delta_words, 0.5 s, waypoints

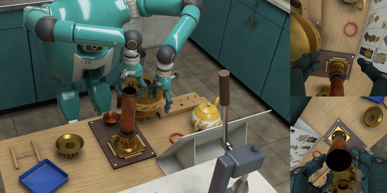R 2 862 1158, 1 100 0, -95 1 31, 53, tips 0 -35 145, 12 35 147, -12 34 147. L 131 963 1237, -1 100 0, 53 0 -85, 88, tips 0 53 146, 12 -52 147, -12 -52 147. Base. Camera 1163, 4 60 80, 100 -7 0

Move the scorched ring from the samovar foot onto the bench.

R up 11 close 22t500531490i500474494m500474494 L right 0 open 1t500500500i500500500m500500500 B500500500
